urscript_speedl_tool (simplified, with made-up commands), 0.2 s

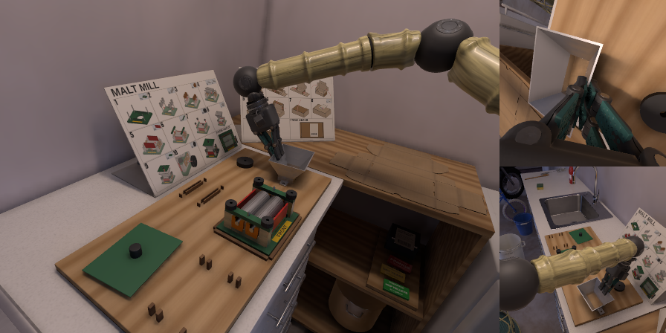R 118 369 741, 47 86 -20, -79 51 35, 2. Base. Camera 1363, 4 50 87, 100 -9 0

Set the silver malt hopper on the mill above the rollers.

speedl(in_tool([0.015, -0.055, -0.097, 0.00, 0.00, 0.00]), a=5)
rq_move(255)
set_base([0.000, 0.000, 0.00])
